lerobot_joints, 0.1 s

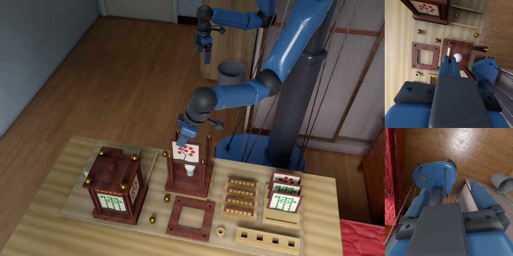R joints 2 -19 128 0 -109 -3, 310 -225 983, 1 0 -100, 0 -100 0, 94. L joints 20 26 88 16 -102 -47, 611 349 1070, 28 -18 -94, -53 -85 0, 4. Torso joints 827. Base. Camera 829 1082 1940, -23 -65 -72, -94 33 0
{"right_j1.pos": 2.4, "right_j2.pos": -18.9, "right_j3.pos": 128.3, "right_j4.pos": -0.1, "right_j5.pos": -109.0, "right_j6.pos": -2.5, "right_grip.pos": 100, "left_j1.pos": 20.4, "left_j2.pos": 26.4, "left_j3.pos": 87.9, "left_j4.pos": 16.0, "left_j5.pos": -101.7, "left_j6.pos": -47.4, "left_grip.pos": 4, "t1.pos": 827.1, "forward.pos": 0.0, "left.pos": 0.0, "turn_left.pos": 0.0}

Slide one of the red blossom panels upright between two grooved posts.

{"right_j1.pos": 2.3, "right_j2.pos": -18.9, "right_j3.pos": 128.3, "right_j4.pos": -0.1, "right_j5.pos": -109.0, "right_j6.pos": -2.5, "right_grip.pos": 100, "left_j1.pos": 20.4, "left_j2.pos": 24.8, "left_j3.pos": 84.0, "left_j4.pos": 15.7, "left_j5.pos": -96.3, "left_j6.pos": -48.8, "left_grip.pos": 0, "t1.pos": 827.1, "forward.pos": -0.1, "left.pos": 0.1, "turn_left.pos": 0.0}
